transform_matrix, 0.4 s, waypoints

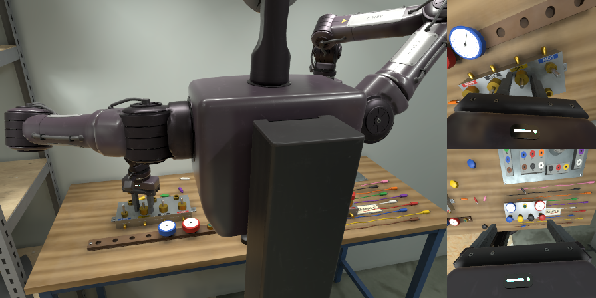R 405 -314 344, 0 0 -100, 0 -100 0, 110. L 407 281 53, 0 0 -100, 41 91 0, 39. Base. Camera -478 201 673, 89 -19 -42, -21 -98 1
right matrix: 1.000 0.000 -0.002 0.405 0.000 -1.000 0.001 -0.314 -0.002 -0.001 -1.000 0.344; gripper: 0.110
left matrix: -0.914 0.406 0.003 0.407 0.406 0.914 0.002 0.281 -0.002 0.003 -1.000 0.053; gripper: 0.039
base: 0.000 0.000 0.000

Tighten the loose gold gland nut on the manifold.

right matrix: 1.000 0.000 -0.002 0.405 0.000 -1.000 0.002 -0.314 -0.002 -0.002 -1.000 0.344
left matrix: -0.914 0.405 0.001 0.407 0.405 0.914 0.001 0.281 0.000 0.002 -1.000 0.054; gripper: 0.020
